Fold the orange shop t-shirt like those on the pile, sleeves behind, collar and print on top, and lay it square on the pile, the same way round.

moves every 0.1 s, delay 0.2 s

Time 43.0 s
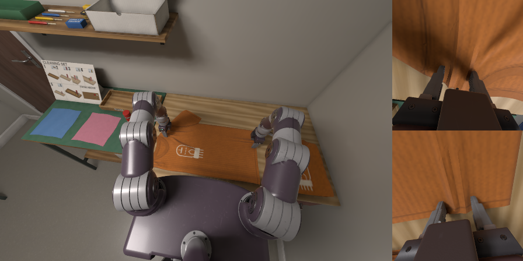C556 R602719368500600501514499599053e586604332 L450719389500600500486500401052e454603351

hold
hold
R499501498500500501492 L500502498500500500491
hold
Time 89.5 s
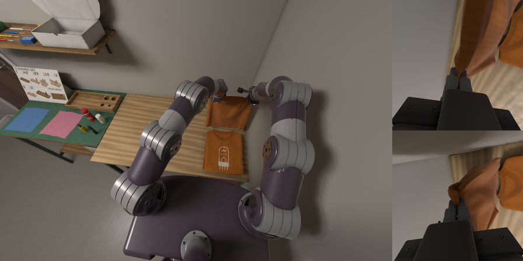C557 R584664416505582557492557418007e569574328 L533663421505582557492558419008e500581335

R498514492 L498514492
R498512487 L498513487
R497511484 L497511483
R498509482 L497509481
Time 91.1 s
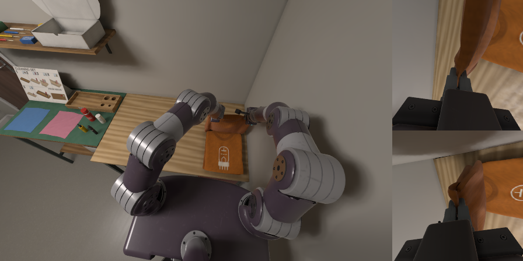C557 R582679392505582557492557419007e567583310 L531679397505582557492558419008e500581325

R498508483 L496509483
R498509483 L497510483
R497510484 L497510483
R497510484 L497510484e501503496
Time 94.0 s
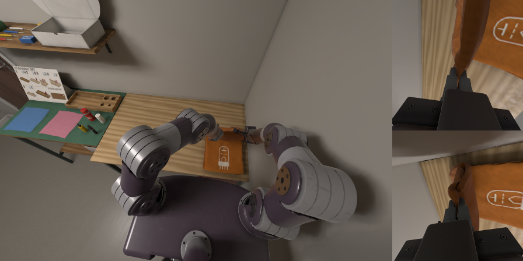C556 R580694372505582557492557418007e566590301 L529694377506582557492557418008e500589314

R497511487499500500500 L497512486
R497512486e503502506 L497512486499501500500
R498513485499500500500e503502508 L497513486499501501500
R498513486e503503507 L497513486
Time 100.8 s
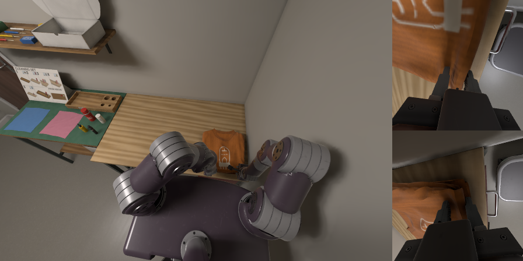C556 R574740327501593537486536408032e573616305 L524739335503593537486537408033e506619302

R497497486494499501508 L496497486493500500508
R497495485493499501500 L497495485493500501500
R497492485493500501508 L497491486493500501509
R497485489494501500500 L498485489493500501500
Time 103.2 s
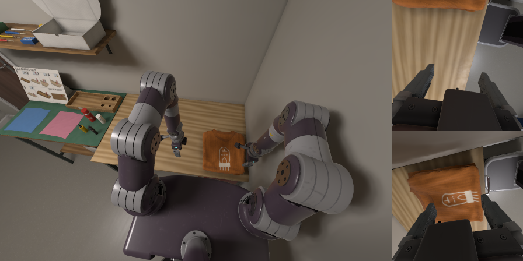C557 R575697335498598519485519403094e571573309 L478697348501600502486503401094e476570336

hold
hold
hold
L500500500
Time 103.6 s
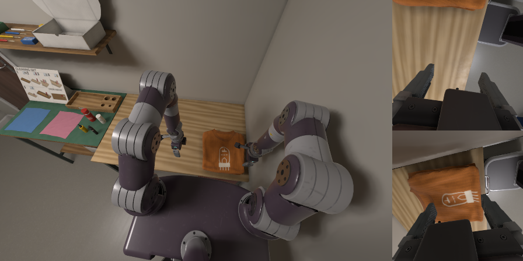C556 R575697335498598519485519403094e571573309 L478696349500600503486503401094e476570336

R500500500 L500500501
L500500500
L500500499
hold
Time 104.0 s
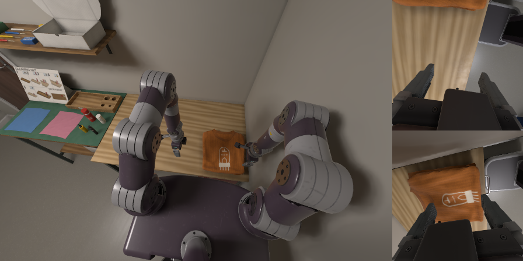C557 R575697335498598519485519403094e571573309 L478697349500600503486503401094e476571337

hold
hold
hold
hold
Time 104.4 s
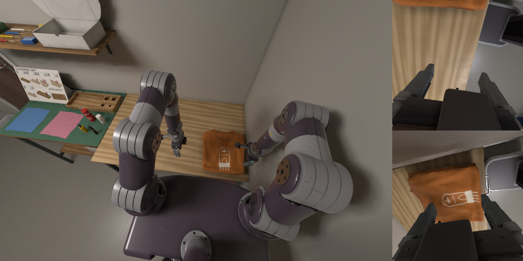C556 R575697335498598519485519403094e571573309 L478697349500600503486503401094e476571337

hold
hold
hold
hold
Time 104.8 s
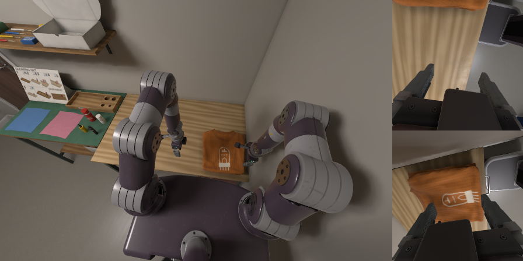C556 R575697335498598519485519403094e571573309 L478697349500600503486503401094e476571337

done
